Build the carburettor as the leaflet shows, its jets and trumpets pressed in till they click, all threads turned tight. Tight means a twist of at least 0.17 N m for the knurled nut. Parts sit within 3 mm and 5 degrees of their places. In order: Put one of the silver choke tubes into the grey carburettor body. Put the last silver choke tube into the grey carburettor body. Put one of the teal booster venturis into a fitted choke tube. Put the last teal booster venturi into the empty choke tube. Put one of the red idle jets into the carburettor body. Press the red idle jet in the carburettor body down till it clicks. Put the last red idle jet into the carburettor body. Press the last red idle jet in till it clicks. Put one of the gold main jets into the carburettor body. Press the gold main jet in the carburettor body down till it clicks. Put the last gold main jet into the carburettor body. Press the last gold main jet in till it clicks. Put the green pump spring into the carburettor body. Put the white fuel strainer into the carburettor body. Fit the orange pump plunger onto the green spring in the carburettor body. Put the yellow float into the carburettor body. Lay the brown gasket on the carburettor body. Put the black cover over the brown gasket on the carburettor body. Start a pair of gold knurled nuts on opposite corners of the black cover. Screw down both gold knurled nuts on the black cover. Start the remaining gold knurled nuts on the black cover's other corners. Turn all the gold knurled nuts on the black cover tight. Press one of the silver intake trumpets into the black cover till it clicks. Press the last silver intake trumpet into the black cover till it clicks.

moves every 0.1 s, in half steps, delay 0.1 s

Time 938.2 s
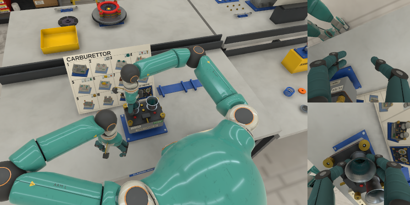C553 R487700393502600502512497599033t500476644i512525646m488527646e552647425 L470704342500600500401500512059t500538645i512463646m488462646e417635290

R500532500
hold
hold
R499514503497500497500
R499500503496500495500t500528488i500476492m500475492
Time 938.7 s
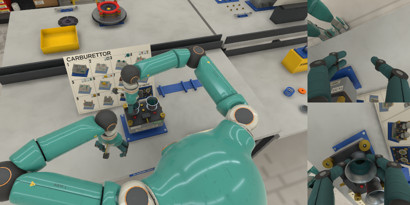C553 R487701393502600503512497599033t500476644i512525646m488527646e552647425 L470704342500600500401500512059t500538645i512463646m488462646e417636290

R498496501t500510497i500492498m500491498
R498496501t500500499i500501500m500501500
R500496500t500499500i500502500m500502500
R500494500t500498500i500503500m500503500
R500494500t500497500i500504500m500504500
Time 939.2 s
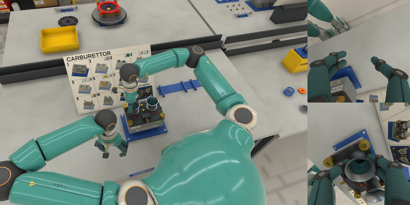C553 R487700393504600501512498599038t500473644i512527646m488529646e552647424 L470704342500600500401500512059t500538645i512463646m488462646e417636290

R500492500t500487500i500513500m500512500
R500492500t500487501i500511500m500510500
R500488500t500491501m500507500
R502464504m500502500
R506438509t500499500
